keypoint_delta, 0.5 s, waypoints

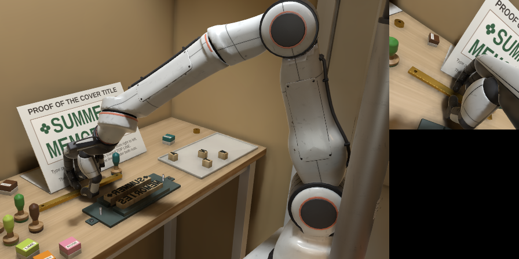R -270 570 934, -2 100 0, -72 -2 70, 1, tips 24 51 154, 26 82 156, 9 63 90, -14 59 80, -31 59 73. Base. Camera 571, 2 37 93, 100 -5 0

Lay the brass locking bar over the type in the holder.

R500475500497501503503501497t501513494i502487493m500501499r500502499l500501499 B500500500
